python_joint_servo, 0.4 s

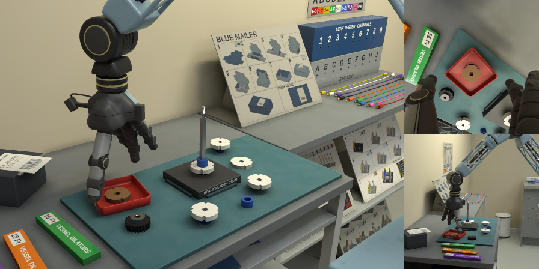R joints -11 34 13 102 -10 45 86, 683 234 78, 0 1 -100, 54 -84 0, 152, tips 0 -91 177, 30 122 160, 0 89 178, -30 124 157. Torso joints 501. Camera -60 639 505, 70 -60 -38, -65 -76 2
arm.servo_j([-0.184, 0.594, 0.229, 1.784, -0.175, 0.780, 1.496])
arm.gripper.move(0.152)
arm.move_thumb(0.000, -0.091, 0.177)
arm.move_index(0.030, 0.122, 0.160)
arm.move_middle(0.000, 0.089, 0.178)
arm.move_ring(-0.030, 0.124, 0.157)
torso.move(0.501)

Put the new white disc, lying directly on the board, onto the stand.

arm.servo_j([-0.162, 0.506, 0.252, 1.747, -0.150, 0.902, 1.529])
arm.gripper.move(0.128)
arm.move_thumb(0.000, -0.076, 0.176)
arm.move_index(0.030, 0.125, 0.156)
arm.move_middle(0.000, 0.073, 0.178)
arm.move_ring(-0.030, 0.124, 0.158)
